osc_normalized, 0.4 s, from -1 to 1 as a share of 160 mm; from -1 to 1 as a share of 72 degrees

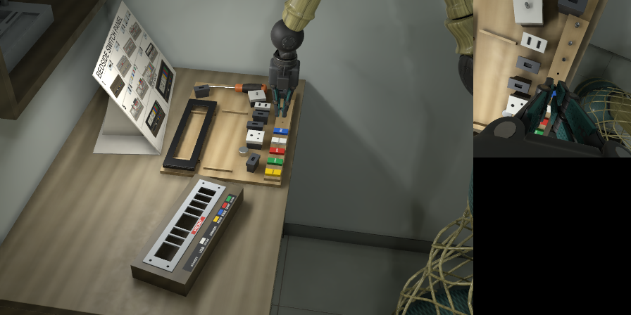R 431 -579 873, 2 0 -100, -88 48 -2, 8. Base. Camera 1052 649 1868, -28 -70 -65, -93 36 0

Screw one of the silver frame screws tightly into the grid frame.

[0.414, 0.374, 0.024, -0.005, -0.001, 0.186, 1.00, 0.000, 0.000, 0.000]
